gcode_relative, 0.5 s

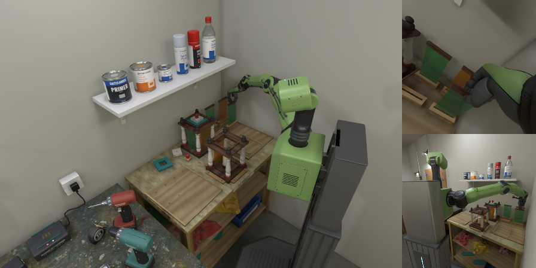R 548 -677 219, 6 -3 -100, 95 -30 7, 7, tips 15 36 124, 24 58 126, 7 58 125, -10 37 59. Base. Camera 31 797 1067, 38 -72 -58, -90 -44 -5

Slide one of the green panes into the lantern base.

G91 G1 X-0.3 Y0.4 Z36.1 A0.0 B0.0 C0.0 S0.0
